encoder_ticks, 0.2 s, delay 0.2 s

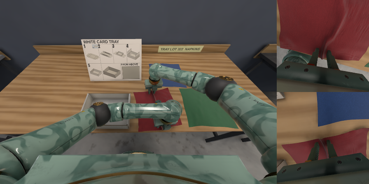R joints 73 16 -89 66 98 -90 72, 535 -98 13, 0 0 -100, 13 -99 0, 26. L joints 53 -10 -88 84 86 -117 138, 293 -132 13, 0 0 -100, 12 -99 0, 26. Torso joints 344. Base. Head 0 54. Camera 136 0 571, 58 0 -81, 0 -100 0
2878,2232,1035,2801,3160,1019,2862,26,2652,1929,1052,3004,3021,718,3613,26,344,0,0,2048,2049,2666

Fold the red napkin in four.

2876,2228,1032,2797,3157,1018,2863,20,2651,1929,1050,3000,3020,718,3614,20,344,0,0,2048,2049,2666
